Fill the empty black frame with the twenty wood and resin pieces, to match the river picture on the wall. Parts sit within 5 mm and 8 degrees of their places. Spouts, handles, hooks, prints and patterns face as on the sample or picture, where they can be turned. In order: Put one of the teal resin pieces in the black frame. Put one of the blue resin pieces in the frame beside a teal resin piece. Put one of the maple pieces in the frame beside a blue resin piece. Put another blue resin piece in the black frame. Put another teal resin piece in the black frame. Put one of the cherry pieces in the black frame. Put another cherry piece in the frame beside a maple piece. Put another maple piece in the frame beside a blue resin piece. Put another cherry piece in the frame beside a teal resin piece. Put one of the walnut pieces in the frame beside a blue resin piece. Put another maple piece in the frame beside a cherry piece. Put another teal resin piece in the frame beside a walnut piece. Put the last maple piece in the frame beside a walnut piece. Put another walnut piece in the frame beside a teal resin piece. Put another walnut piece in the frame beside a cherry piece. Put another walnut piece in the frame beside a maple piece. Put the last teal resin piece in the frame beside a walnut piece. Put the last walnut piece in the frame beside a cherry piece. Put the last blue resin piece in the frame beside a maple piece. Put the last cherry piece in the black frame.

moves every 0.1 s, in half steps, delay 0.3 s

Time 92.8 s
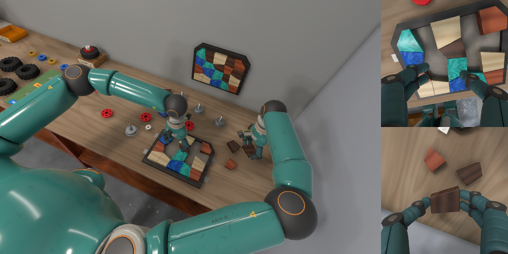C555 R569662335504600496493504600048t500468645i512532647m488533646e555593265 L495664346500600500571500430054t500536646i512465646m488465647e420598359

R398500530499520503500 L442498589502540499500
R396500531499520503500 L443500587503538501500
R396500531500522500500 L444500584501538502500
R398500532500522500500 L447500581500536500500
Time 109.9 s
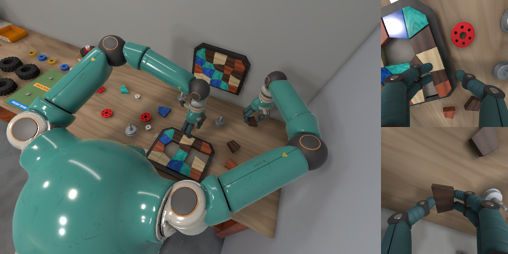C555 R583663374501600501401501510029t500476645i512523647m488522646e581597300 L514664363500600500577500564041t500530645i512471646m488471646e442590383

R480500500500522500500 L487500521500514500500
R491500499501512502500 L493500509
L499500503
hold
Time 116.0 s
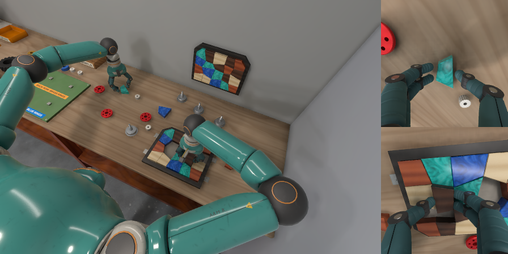C555 R514674328500600501410500544029t500476645i512523646m488522646e555595269 L420679433500600500589500546035t500526645i512474646m488474646e372609377

L500500500t500500501i500504501m500504501
Lt500502500i500504500m500499500
Lt500502500i500505500
Lt500499500i500501500m500502499
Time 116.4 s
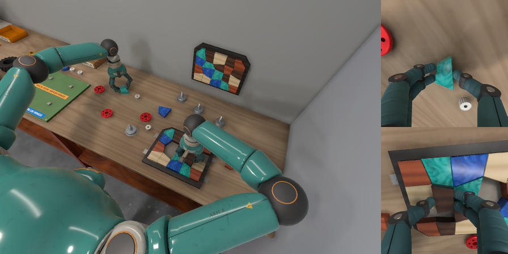C555 R514674328501600501410500544029t500476645i512523646m488522646e555595269 L420679434500600500589500546028t500523645i512478647m488477647e373609377

Lt500494499i500503499m500506499
Rt500508498i500493498m500495499 Lt500490497i500505498m500509498
Rt500503500i500498500m500498500 Lt500491498i500506498
Rt500499500i500501500m500501500
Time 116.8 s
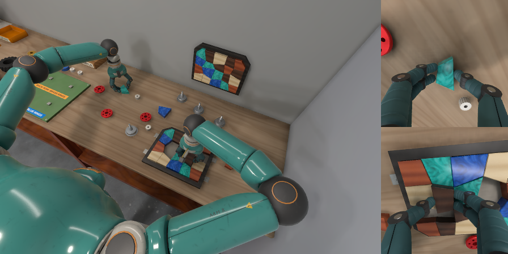C555 R514674328500600501410500544029t500476645i512523646m488522646e555595269 L420679434500600500589500546028t500524645i512480647m488478646e373609377

Rt500498500i500502500m500502500 Lt500492498
Rt500497500i500503500m500503500 Li500506498
hold
Ri500502500 Lt500491497
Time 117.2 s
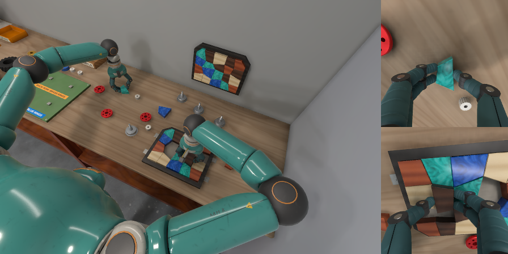C555 R514674328501600501410500544033t500474646i512524647m488523646e555595269 L420679434500600500589500546026t500523645i512481646m488479646e373609377

Rm500501500 Lm500508498
Rm500501500
Li500507498
Rm500501501
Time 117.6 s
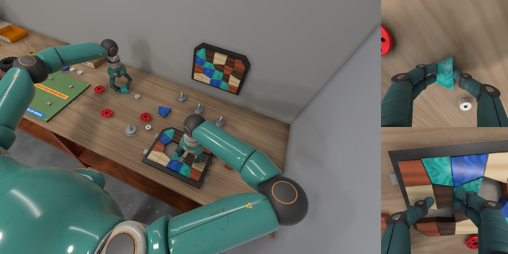C555 R514674328501600501410500544037t500472646i512527647m488526647e555595269 L420679434500600500589500546025t500523645i512481646m488479646e373609377

Lt500490497
Rm500501500
R500498500 Lm500509498
R497490499
R492482497 Li500508498
R480484493 Lm500509497
R470492491
R472500490
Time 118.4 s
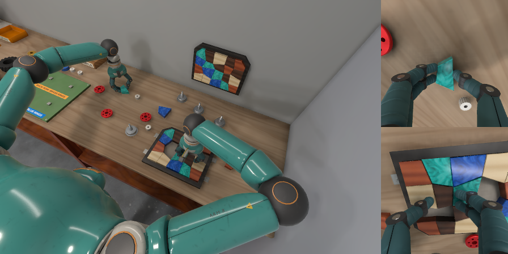C555 R513672328500600501410500544038t500472646i512527647m488527646e554594269 L420679434500600500589500546025t500523645i512481646m488479647e373609377

R482504493
R492510497
R497514499
R500514500
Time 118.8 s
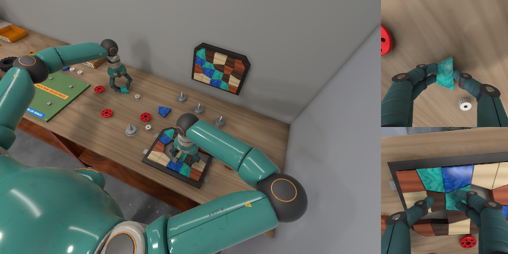C555 R507671326501600501410500544038t500472646i512527647m488527646e554594271 L420679434500600500589500546025t500523645i512481646m488479646e373609377

R500512500
R500508500
hold
Ri500501500
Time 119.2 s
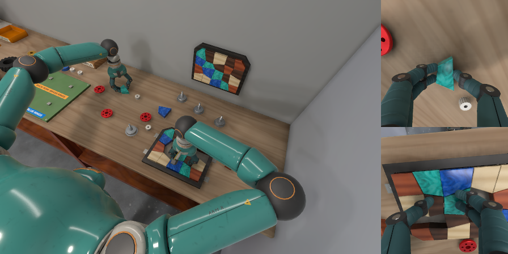C555 R507674326500600501410500544038t500472646i512527647m488527646e554595272 L420679434500600500589500546025t500523645i512481646m488479646e373609377

hold
R502500499t500496500i500505500m500504500 L500498500
R500490500500504500500t500486499i500515500m500512500 L500486500
R503474501500514500500t500483499e496482495 L500470500500504500500
R510462504500540500500t500490500i500509500 L506448493500518500500
R521460509500566500500t500497500 L515434483500536500500
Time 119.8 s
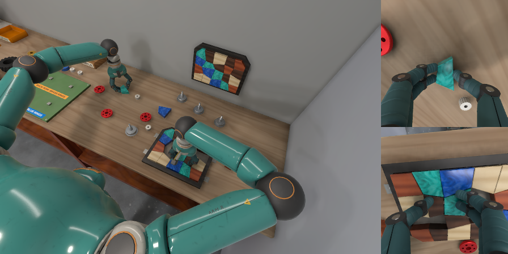C555 R507673326501600501411500545045t500468646i512531647m488530647e554595271 L420678434500600500589500546025t500523645i512481646m488479646e373609377

R533472512498580501500t500502500 L535438459500550500500
R542480517501582502500 L555448436500558500500
R547490519501582502500e501494487 L567468422500562500500
R549496518500584500500e500496494 L570486419500562500500
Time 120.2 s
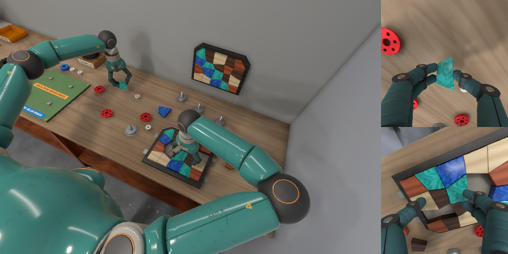C555 R512666328501600500438501578064t500458645i512540647m488539646e553591269 L424666429500600500597499524025t500523645i512481646m488479646e372602376

R547498519500584500500e500498496 L572498418500562500500
R550498520500582500500e501502497 L574500417500562500500
R550498520500582500500e499496498 L574498417500562500500
R549504518500584500500 L571502416500560500500
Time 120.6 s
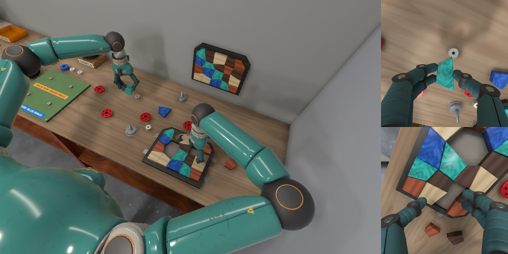C555 R522664332501600500496500600063t500460645i512540647m488539646e554591267 L439662412500600500597500477025t500523645i512481646m488479646e374599375

R548498521501582502500 L574498417500560500500
R547502519501582502500 L574502417500562500500
R550500520500584500500 L574500417500562500500
R550500520500582500500 L572498418499560498500
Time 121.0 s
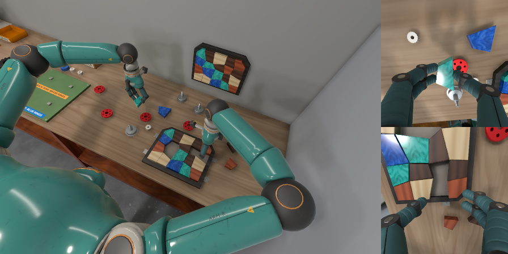C555 R533664336500600499555501584063t500460645i512540647m488539646e554591267 L455661394500600500577500436025t500523645i512481646m488479646e383598374

R547500519500582500500e496496510 L571500416499562498500e565498484
R547500519500584500500e496494510 L571500416500562500500e569496478
R548498521502584499500e496500512 L572500418500560500500
R549502518500582500500e495500515 L572502418500560500500
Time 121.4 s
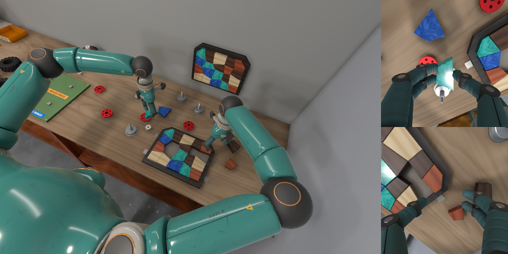C555 R543664340500600499594501535063t500460645i512540647m488539646e554591268 L471661376501600500539499408025t500523645i512481646m488479646e396598372

R549502518500582500500 L570506419500560500500
R548498521500582500500 L566508425499558498500
R546504517500580500500 L551526442499548498500
R542510517500578500500 L534538462500538500500
